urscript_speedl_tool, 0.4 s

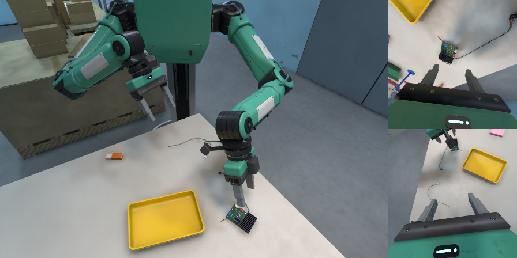R -101 402 533, 40 86 -32, -63 0 -78, 79. L 146 534 325, 23 90 -36, 52 19 83, 68. Camera 617, 0 67 74, 100 0 0

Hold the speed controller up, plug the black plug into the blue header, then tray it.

speedl(in_tool([-0.001, 0.000, -0.001, 0.00, 0.00, 0.00]), a=5) # right
rq_move(72) # right
speedl(in_tool([0.022, -0.054, 0.075, -0.30, 0.05, 0.42]), a=5) # left
rq_move(97) # left
